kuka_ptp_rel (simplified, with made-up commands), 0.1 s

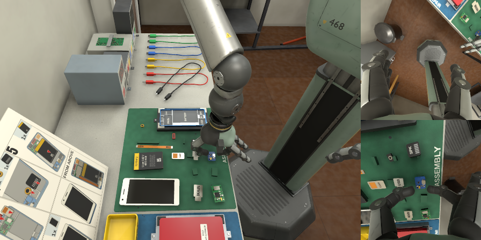R joints 99 18 -122 110 -60 -1 34, 437 -77 23, -1 0 -100, -82 57 1, 23, tips 0 -21 129, 23 102 130, 0 20 130, -23 102 130. L joints 140 49 -120 139 -73 27 -94, 367 223 255, 0 0 -100, 0 -100 0, 126, tips 0 76 145, 23 -74 147, 0 -74 147, -23 -74 147. Torso joints 747. Base. Camera 744 167 625, -38 -52 -76, -82 56 3

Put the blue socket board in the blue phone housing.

R: PTP_REL {A1 -0.46, A2 -0.06, A3 -0.22, A4 -0.22, A5 0.24, A6 -0.41, A7 -0.17}
R: GRIP(23.6)
